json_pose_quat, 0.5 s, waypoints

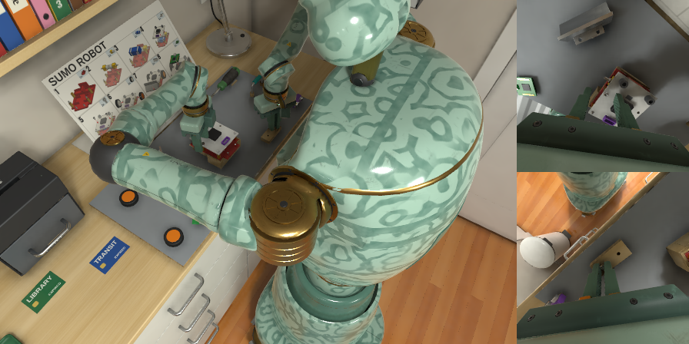R 342 -189 38, -1 0 -100, 47 88 -1, 8. L 452 9 91, -2 1 -100, 34 -94 -2, 41. Base. Camera -41 491 897, 31 -49 -82, -84 -55 1
{"right": {"position": [0.342, -0.189, 0.038], "rotation": [0.003, -0.242, -0.970, 0.002], "gripper": 0.008}, "left": {"position": [0.452, 0.009, 0.091], "rotation": [0.007, -0.985, -0.175, 0.007], "gripper": 0.041}, "base": [0.000, 0.000, 0.000]}

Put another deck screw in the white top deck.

{"right": {"position": [0.342, -0.188, 0.050], "rotation": [0.005, -0.238, -0.971, 0.002], "gripper": 0.000}, "left": {"position": [0.448, 0.024, 0.095], "rotation": [0.011, -0.977, -0.213, -0.025], "gripper": 0.066}, "base": [0.000, 0.000, -0.001]}
